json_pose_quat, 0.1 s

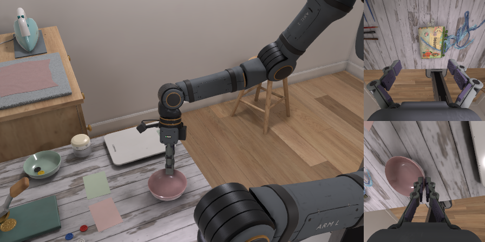R 521 -302 45, 15 26 -96, -48 -83 -30, 4. L 641 216 258, 0 0 -100, 0 -100 0, 106. Camera 772 394 782, -31 -74 -60, -92 40 -1
{"right": {"position": [0.521, -0.302, 0.045], "rotation": [0.144, -0.955, 0.256, -0.039], "gripper": 0.004}, "left": {"position": [0.641, 0.216, 0.258], "rotation": [0.000, -1.000, -0.001, 0.001], "gripper": 0.106}}

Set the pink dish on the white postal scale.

{"right": {"position": [0.521, -0.331, 0.078], "rotation": [0.143, -0.943, 0.298, -0.045], "gripper": 0.000}, "left": {"position": [0.641, 0.216, 0.259]}}
